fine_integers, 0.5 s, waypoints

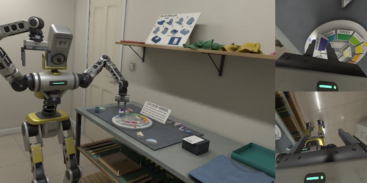R 283 -190 450, 0 0 -100, 0 -100 0, 110. L 171 490 81, 0 1 -100, 63 78 0, 37. Base. Camera 1523 -562 598, -73 65 -20, 65 76 9
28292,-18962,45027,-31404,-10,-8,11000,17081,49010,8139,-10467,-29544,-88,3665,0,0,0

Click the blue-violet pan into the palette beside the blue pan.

28302,-18961,45014,-31401,-7,-1,11000,22714,42694,7412,-8427,-30228,-14,96,-12,-3,2
